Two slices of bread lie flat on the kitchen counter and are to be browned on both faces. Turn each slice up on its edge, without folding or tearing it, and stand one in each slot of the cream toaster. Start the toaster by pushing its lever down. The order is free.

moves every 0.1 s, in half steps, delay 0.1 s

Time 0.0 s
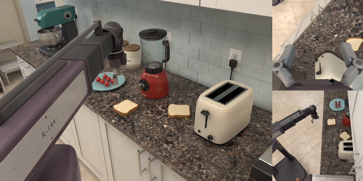C530 R475620474501600500506500600070e470571450

hold
R507500504501490498500
R516500512500476494500
R530500523501458489500
R541498532500442485500
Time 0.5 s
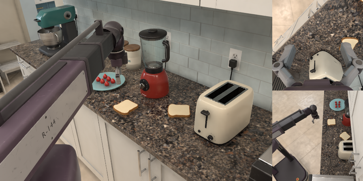C530 R479620476505600501489500599070e471571452

R546498534499434482500
R548496536497432482500
R548496534494432481500
R548494534492432479500
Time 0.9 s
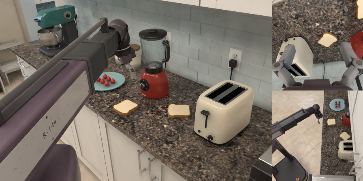C530 R489620484517598504442507581070e475571458

R545494533489432478500
R545492533487434479500
R545492533484434480500
R547490532482434480495
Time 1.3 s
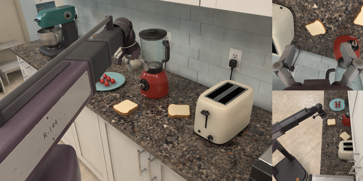C530 R499618491530595506413525542070e478571464

R547490532481436478500
R545488531481436478490
R545488533477436478500
R547488532474436476492
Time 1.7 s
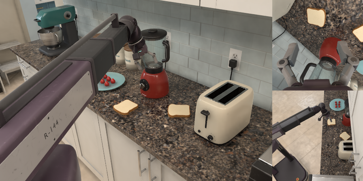C530 R509616498541591508409542492059e482571470

R545486533472438477500
R544486529470440477492
R542486529470440477500
R543484531468442476492
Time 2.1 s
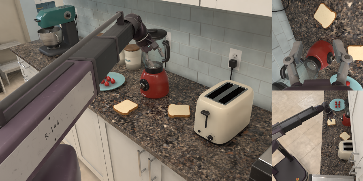C530 R519613505552585510432548444047e486571476

R542484529465442475500
R542484529463444475496
R542482529462446476500
R542482529462446476500
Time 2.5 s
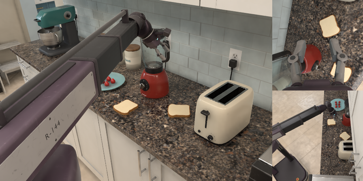C530 R528609511562578511471536411039e490571482

R542482529460446477500
R542482529457448475500
R535482525462456478500
R524486518472468483500
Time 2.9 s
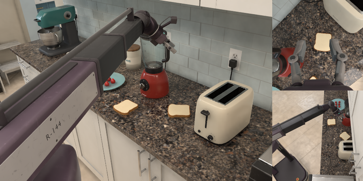C530 R537606517570570513511508401039e495571487

R513492509485482490500
R505496503
R502498499498498499500
R500500500
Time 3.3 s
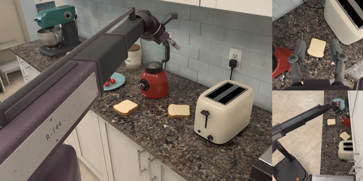C530 R539605518572568514519500402039e495571488

hold
hold
R500502500
R500508500
R500516500e500516500
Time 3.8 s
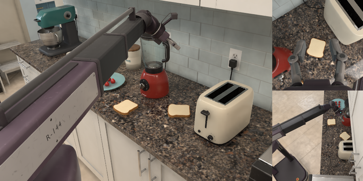C530 R538605518572568514519499402039e495572488

R500524500e500522500
R500530500e500530500
R502538499e502536499
R502544499e502542499
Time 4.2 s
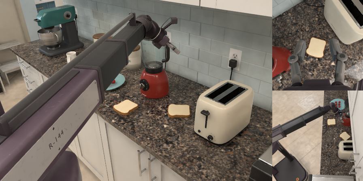C530 R538612518572568514519499402039e495579488

R500550500e502544501
R500556500e504544501
R500554500e504544501
R500552500501500498500e502544499
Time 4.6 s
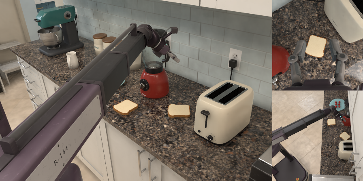C530 R538623518571569514519499402039e496589488

R500552500e502544499
R502552499e502544499
R502550499e500544500
R500554500e501544502
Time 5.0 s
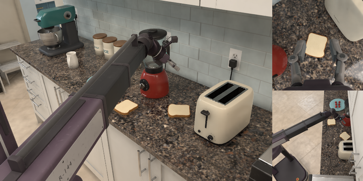C530 R539633518571570514519500402039e496599488

R500554500e501544502
R500552500e500544500
R500550500e500544500
R500550500e500544500
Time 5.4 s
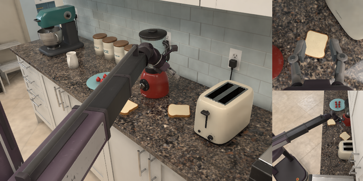C530 R538643519570570514519500402039e496609488

R500550500e500544500
R500552500e500544500
R500552500e502544499
R502552499e502544499
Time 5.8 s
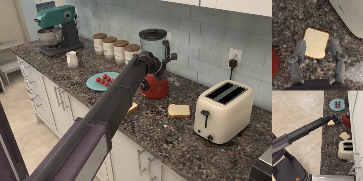C530 R538653519570570514519500402039e496619488

R502550499e500544500
R500552500e500544500
R500552500e500544500
R500552500e500544500
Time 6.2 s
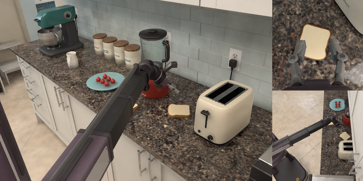C530 R539663519570570514519500402039e496629488

R500552500e500544500
R499552498e500544500
R500550500e500544500
R500552500e500544500
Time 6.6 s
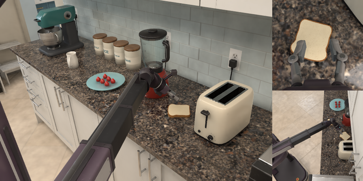C530 R539673518570570514519500402039e496639488

R500552500e500544500
R500550500e500544500
R500546500e498544501
R500540500e496544499
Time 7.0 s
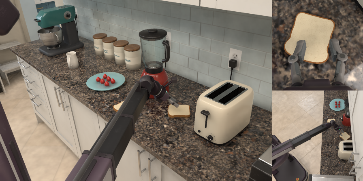C530 R538682519571569514519500402039e496649488

R502530499e498534499
R500520500e500522500
R500510500e500510500
hold
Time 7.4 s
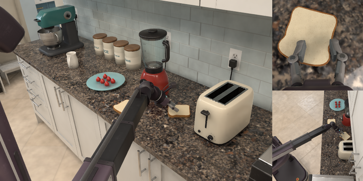C530 R538687519572568514519500402039e495654488

hold
R519500509
R537500518
R543500525
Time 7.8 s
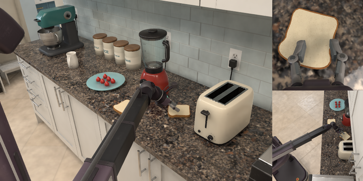C530 R542687520572568514519500402039e499654490

R538500522
R522500512
R509500503
hold
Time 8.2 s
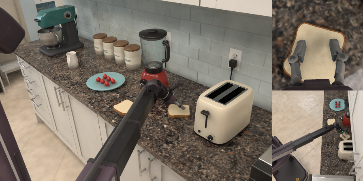C530 R548688523572568514519500402039e504654493

hold
R499506502499502504500
R497512503499502511500
R497518503498500515500
R501520502497500518500
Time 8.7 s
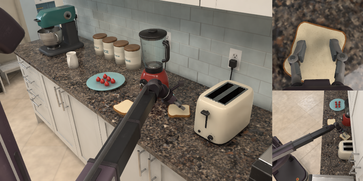C530 R547689524568572513519500402039e506654495

R502518501496500516500
R499514498497498511500
R486506489500494506500
R475502480501490502500
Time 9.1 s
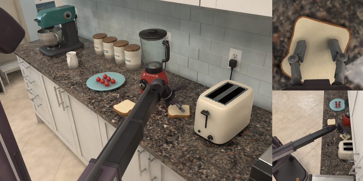C530 R547693524560579512520500402039e508654494

R462500470500482500500
R451500462500476500500
R442500452500474500500
R439500449500472500500
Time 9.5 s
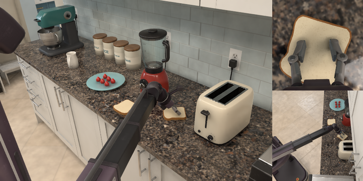C530 R538693517558579521534500406039e500654481

R437500448500470500500
R437500448500470500500
R435500448500470500500
R435500448500470500500
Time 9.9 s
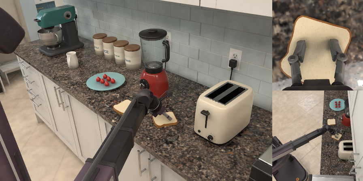C530 R524693506552579533554500416039e489654464

R437500448500470500500
R437500448500470500500
R435500448501470502500
R435500450501470502500
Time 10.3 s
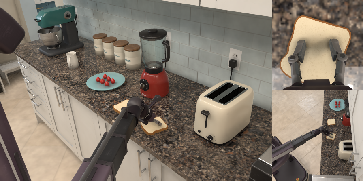C530 R509693494543579544571500430039e480654447

R440500453500472500500
R448500457500476500500
R459500466500482500500
R472500477500486500500
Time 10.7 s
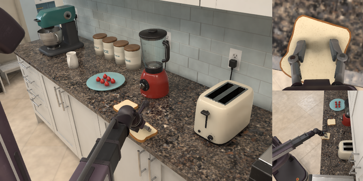C530 R497693485534579551584500445039e473654435

R486502489
hold
hold
hold
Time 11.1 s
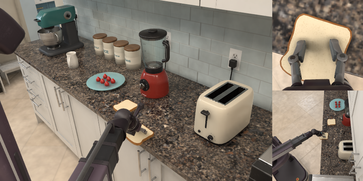C530 R494693483532579553586500449039e472654433

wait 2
R499488498510504497500
R497476497519510494510
R494468493527524494500
R494464493532536495515
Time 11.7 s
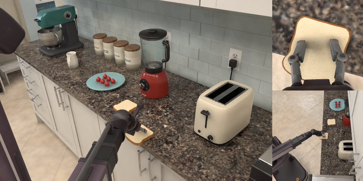C530 R494690482537573558583502444044e468654429

R491468492531542499500
R491474492528546504506
R491480492527548507500
R493482492525548507506
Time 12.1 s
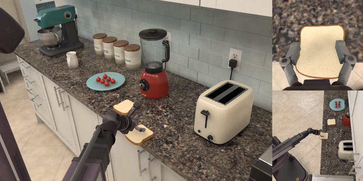C530 R492683480556560557561518423060e459654428

R493486490525548507500
R493490490524548510505
R491496490522548510500
R491498490522548512500
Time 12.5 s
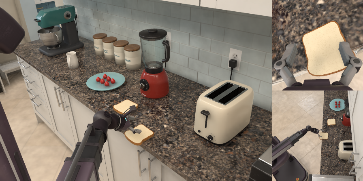C530 R490681478571555545529536411069e452654432

R491502490522546512500
R491504490520546513500
R491506490520548513500
R491510490521550515500
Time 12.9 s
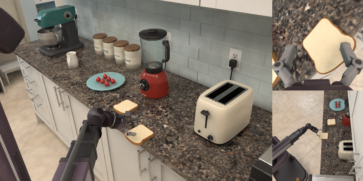C530 R488681476579555528494552415069e447654439

R491512490521550515500
R491514490521546515500
R489516491519546515500
R489518491519544515500
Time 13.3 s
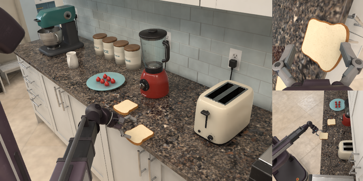C530 R486684474579561509460562433069e446654446

R492514494516536512500
R496510495511526507500
R499506496504514505500
R499504498501504502500
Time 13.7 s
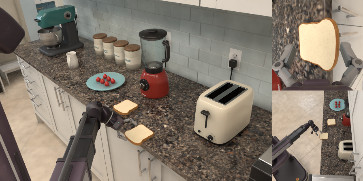C530 R484686472575566496441564452069e446654450

R500500500
hold
hold
R500510500e500512500
R500528500e500528500
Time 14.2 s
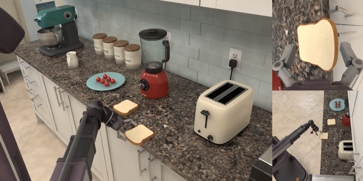C530 R484687472574567496440564452069e446655450

R500542500e500540500
R500548500e502544501
R500542500e500542500
R502530499e501530502
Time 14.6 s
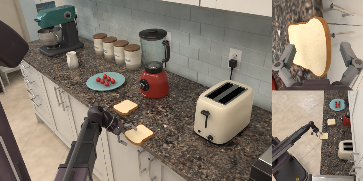C530 R484696472574567496440564452069e446664450

hold
R500500500
hold
hold
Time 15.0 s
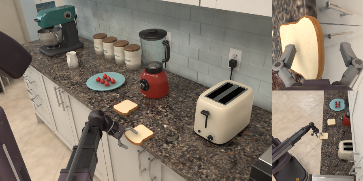C530 R484698472575567496440564452069e446666450

hold
R508500506
R514500512
R519500515
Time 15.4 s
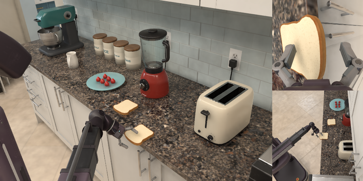C530 R486698474574567496440564452069e447666451

R522498517
R519498515
R514498512500500500489
R501492504505500494500
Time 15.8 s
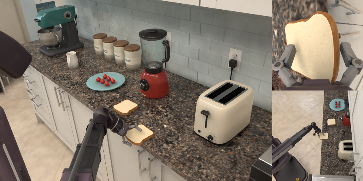C530 R489698477575566496440564452069e451666454

R489486497509500489473
R483484492511500488500
R484486494509500489474
R488488495506500492500
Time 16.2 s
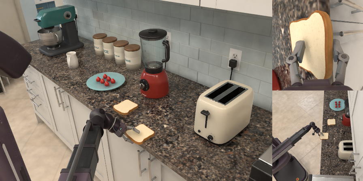C530 R487695476580560500446572456036e446666451

R490490495507500494483
R493492496505500494500
R494494495503500495500
hold
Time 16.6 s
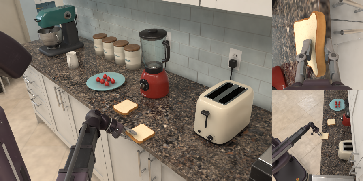C530 R485693475582557502449575459019e443666449

hold
R502500499500500500491
hold
R500500500
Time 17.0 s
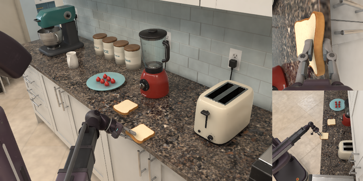C530 R485693475582557502449576459010e443666449

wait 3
R500498500
R500492500e501492502
R500484500e501484502
R502476499e501476502
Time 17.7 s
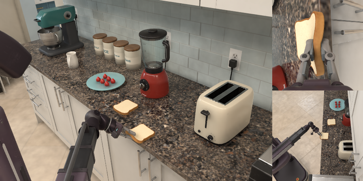C530 R485692475582557502449576459010e443664449

R502468499e501470502
R500462500e501462502
R500454500e498460501
R500448500e498456501
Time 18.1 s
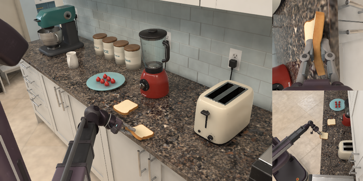C530 R485685475582557502449576459010e443656449

R500442500e496456501
R500444500e496456501
R500446500e498456501
R502450499e500456500
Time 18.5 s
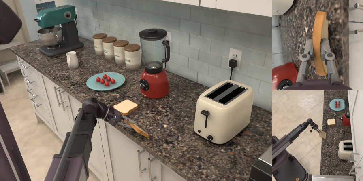C530 R485674475584555502451577459010e443646449

R502450499e500456500
R500448500e498456501
R500448500e498456501
R500448500e498456501
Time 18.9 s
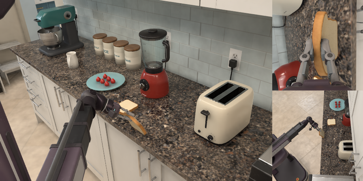C530 R485664475583555502451577459010e443636449

R500448500e500456500
R500448500e498456501
R502446499e500456500
R502450499e500456500
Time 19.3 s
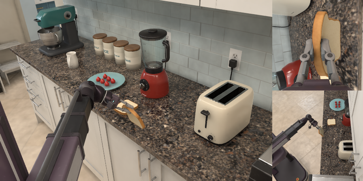C530 R485654475583555502451577459010e443626449

R500450500e500456500
R500450500e498456501
R500450500e500456500
R502446499e498456501
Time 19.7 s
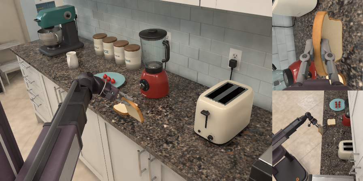C530 R485644475583555502450577459010e443616449

R500448500e498456501
R500450500e500456500
R500450500e500456500
R502448499e500456500
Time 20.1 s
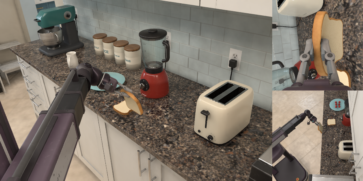C530 R485634475583555502450577459010e443606449

R500446500e498456501
R500448500e498456501
R500450500e500456500
R502450499e500456500
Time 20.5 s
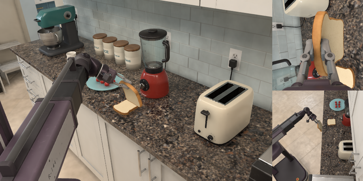C530 R485624475583555502451577459010e443596449

R502450499e500456500
R499456498e502456499
R499464498e502460499
R500474500e502472501
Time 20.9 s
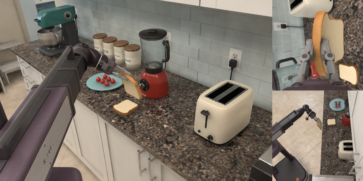C530 R485615475583556502450576459010e443587449

R502486501e501486502
R500494500e501494502
R500498500
hold
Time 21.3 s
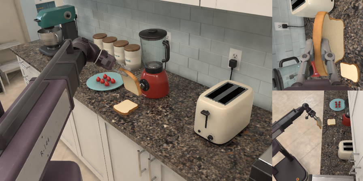C530 R485612475582557502449576459010e443584449

hold
hold
hold
hold
